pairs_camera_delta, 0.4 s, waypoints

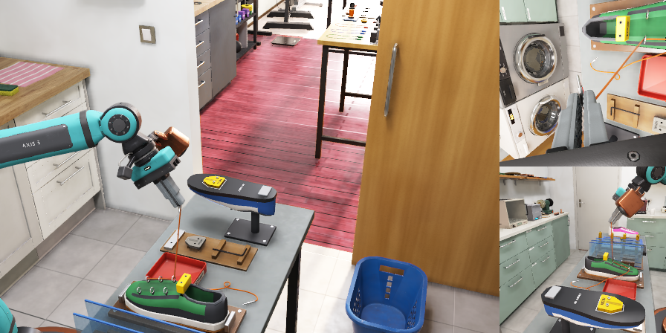R -171 81 1250, 53 81 24, -82 43 37, 5. Camera 1851, 0 -87 -50

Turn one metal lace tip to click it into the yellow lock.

position x=+7 y=+16 z=+13 rotation rx=+27.1 ry=+42.9 rz=+1.0 grip=-5
